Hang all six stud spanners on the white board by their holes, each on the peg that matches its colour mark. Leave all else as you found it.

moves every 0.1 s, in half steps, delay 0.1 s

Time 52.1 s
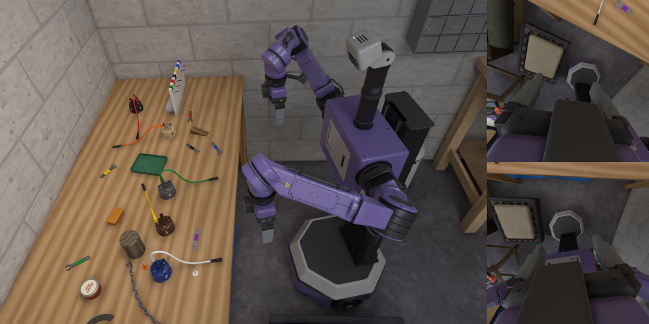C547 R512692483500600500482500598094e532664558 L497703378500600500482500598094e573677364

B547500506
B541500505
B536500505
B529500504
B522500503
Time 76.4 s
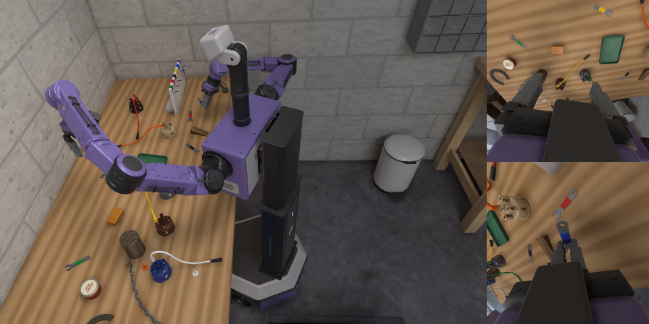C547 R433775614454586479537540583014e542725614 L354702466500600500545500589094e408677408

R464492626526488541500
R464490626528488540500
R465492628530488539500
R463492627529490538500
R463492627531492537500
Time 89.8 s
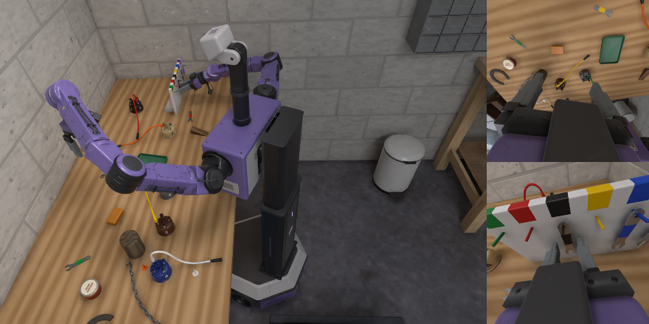C547 R398773648409542501502500600036e523724620 L354703466500600500545500589094e408676408

hold
hold
R515500500
R533500501
R558498499
R574490495
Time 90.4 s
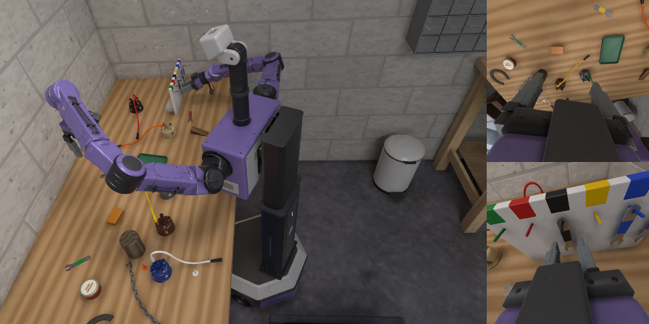C547 R403773648409542502502500600036e527724619 L354703466500600500545500589094e408676408

R569478484498500490500
R554466475498500479500
R536456467498500470500
R512442458499500461500
R491426447498500455500
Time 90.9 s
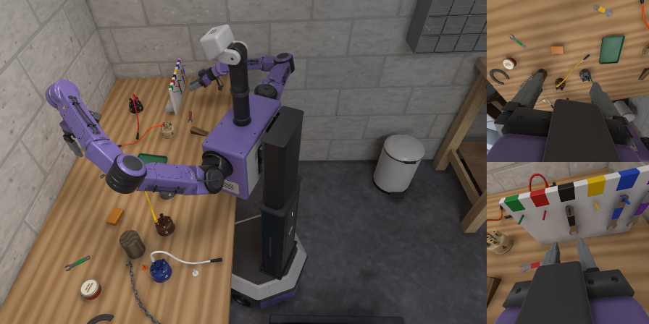C547 R414768643415552501501501600036e538723616 L354702466500600500545500589094e408676408

R474414439499500452500
R468410435500502450500
R465408432500502450500e404458524
R462406431500502448500
R462406431500500448500
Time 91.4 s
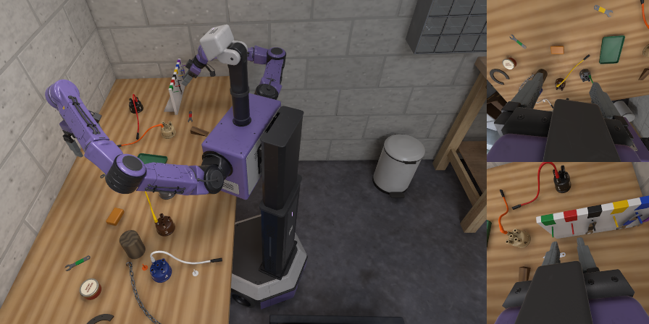C547 R408748629441580501502501600036e523716620 L354702466500600500545500589094e408676408

R462408431500500450500
R470416439500498450500
R478432448499500452500
R486456467499500466500
R493478483
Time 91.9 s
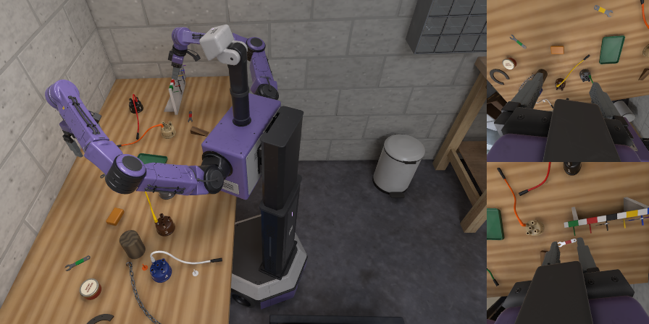C547 R402732617471596500502500600036e499701617 L354703466500600500545500589094e408676408

hold
hold
hold
hold
B501500503
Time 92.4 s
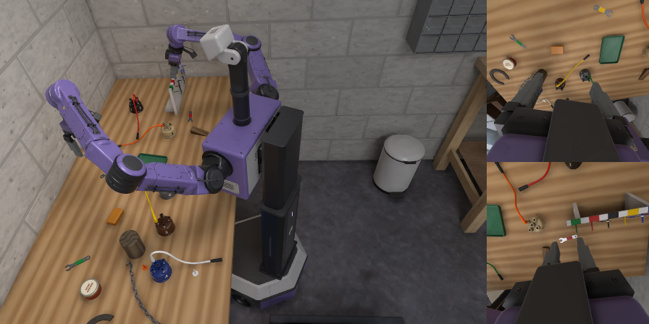C547 R402732616474596500502501600036e497700616 L354702466500600500545500589094e408676408

B503500512
B506500526
L499500498 B510500540
R496500495 L498502494 B513501553
B516501563
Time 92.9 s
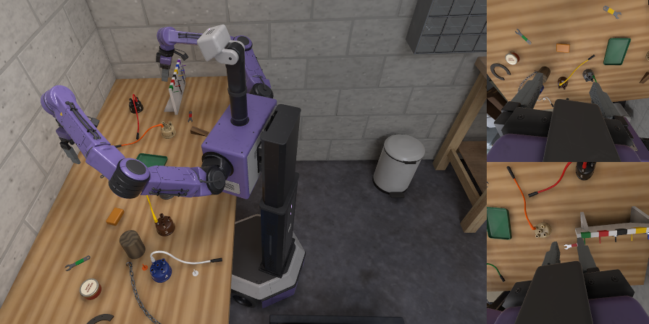C547 R385732607474596497492501600036e480700617 L354702452500600500535500594094e413676401

R496500495502498499500 B517501570
B518501574
B519501578
R499500498500500500500 L501500497 B520501578
R499500498 B519501575
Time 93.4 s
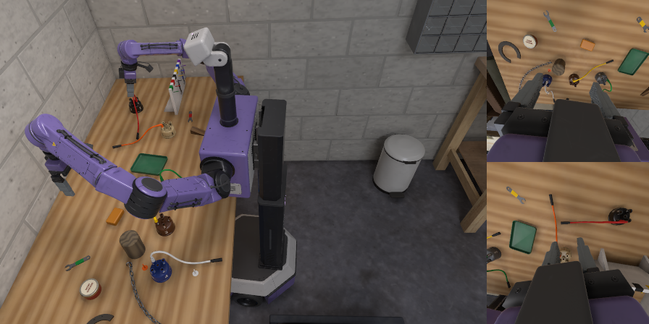C547 R348732575476597491465500594036e436700610 L359702418500600500509500600094e430676384

B517501570
B515501563
B513501552
R503498503 L502498504 B510501540
L500498504 B507500526
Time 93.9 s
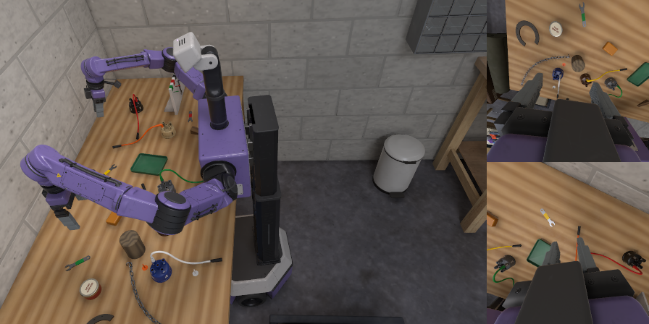C547 R325732543478597486446500584036e405700596 L369703392500600500488500599094e446676374

R502500506 B503500513
R503498507 L500498504
hold
hold
hold
